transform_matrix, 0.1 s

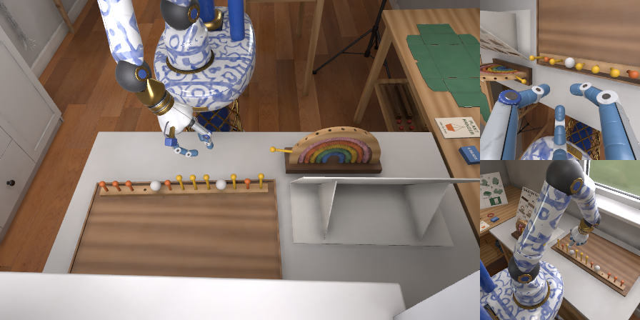R 414 75 186, 4 45 -89, -38 -82 -43, 38, tips 0 -27 146, 23 13 147, -23 13 147. Base. Camera 939 229 836, -59 -6 -81, -4 100 -4
matrix: 0.924 -0.380 0.038 0.414 -0.354 -0.817 0.454 0.075 -0.142 -0.433 -0.890 0.186; gripper: 0.038; thumb: 0.000 -0.027 0.146; index: 0.023 0.013 0.147; middle: -0.023 0.013 0.147
base: 0.000 0.000 0.000

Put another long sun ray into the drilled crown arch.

matrix: 0.910 -0.412 0.032 0.433 -0.403 -0.868 0.291 0.040 -0.092 -0.277 -0.956 0.178; index: 0.024 0.014 0.147; middle: -0.024 0.014 0.147
